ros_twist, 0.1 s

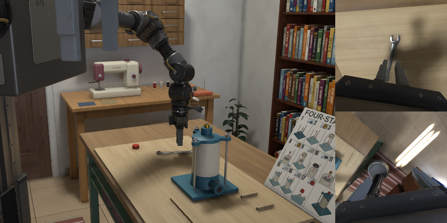R 425 -434 537, 0 0 -100, 0 -100 0, 110. L 353 548 62, 0 0 -100, 34 -94 0, 22. Base. Camera 622 -880 579, -21 94 -26, 98 22 0

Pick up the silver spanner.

right_twist: {linear: {x: 0.000, y: 0.000, z: 0.000}, angular: {x: 0.00, y: 0.00, z: 0.00}}
right_gripper: {position: 0.110}
left_twist: {linear: {x: -0.002, y: 0.004, z: -0.003}, angular: {x: 0.00, y: 0.00, z: 0.00}}
left_gripper: {position: 0.022}
cmd_vel: {linear: {x: 0.000, y: 0.000}, angular: {z: 0.00}}
